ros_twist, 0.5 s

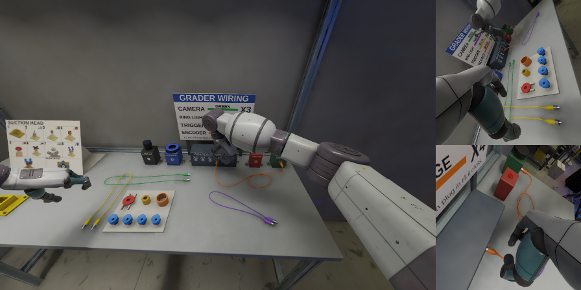R 773 21 971, 1 39 -92, -12 -91 -39, 10, tips 24 35 133, 26 77 135, 8 55 82. L 502 547 1045, 30 10 -95, -53 84 -8, 45, tips 22 -10 153, 23 -96 143, 9 -54 93. Base. Camera 187 5 1492, 82 3 -57, 4 -100 0

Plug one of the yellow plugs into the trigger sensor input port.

right_twist: {linear: {x: -0.148, y: -0.173, z: 0.108}, angular: {x: -0.33, y: -0.56, z: 0.67}}
right_gripper: {position: 0.017}
right_thumb: {thumb_x: -0.001, thumb_y: 0.002, thumb_z: -0.001}
right_index: {index_x: 0.000, index_y: 0.003, index_z: 0.000}
right_middle: {middle_x: 0.000, middle_y: -0.002, middle_z: 0.015}
left_twist: {linear: {x: -0.020, y: 0.013, z: -0.105}, angular: {x: 0.09, y: 0.24, z: -0.63}}
left_gripper: {position: 0.026}
left_thumb: {thumb_x: 0.005, thumb_y: -0.026, thumb_z: -0.038}
left_index: {index_x: 0.002, index_y: 0.013, index_z: -0.007}
left_middle: {middle_x: 0.000, middle_y: 0.000, middle_z: 0.000}
cmd_vel: {linear: {x: 0.000, y: 0.000}, angular: {z: 0.000}}
